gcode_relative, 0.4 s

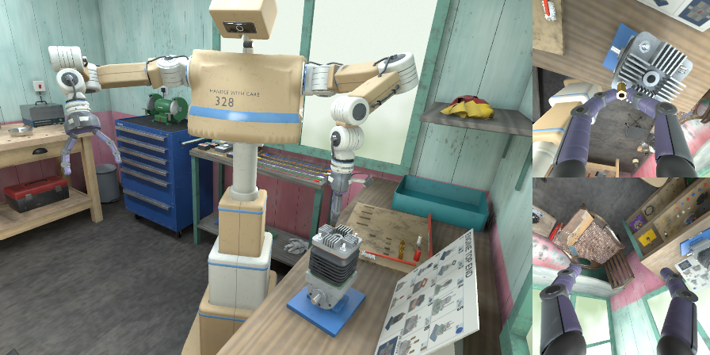R 405 -373 1212, 30 34 -89, -36 91 22, 120, tips 0 -68 146, 0 68 147. L 375 322 1103, 0 0 -100, 100 -6 0, 8, tips 0 13 145, 0 -11 146. Base. Camera 1174 189 1519, -93 -8 -36, -11 99 6

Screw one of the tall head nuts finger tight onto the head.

T1 G91 G1 X0.0 Y0.3 Z0.1
T2 G91 G1 X0.0 Y-0.2 Z-0.3 A0.1 B0.0 C-46.3 S0.0
